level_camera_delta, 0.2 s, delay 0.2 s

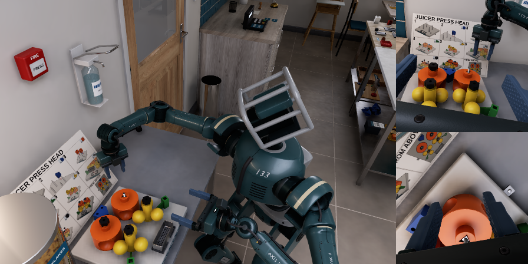R -301 909 868, 1 100 3, 79 -2 61, 53. L -10 776 608, -90 7 44, 44 7 89, 110. Base. Camera 1078, 3 62 78, 100 -4 0

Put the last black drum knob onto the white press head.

R500510601500453498500 L500500500 B500500500
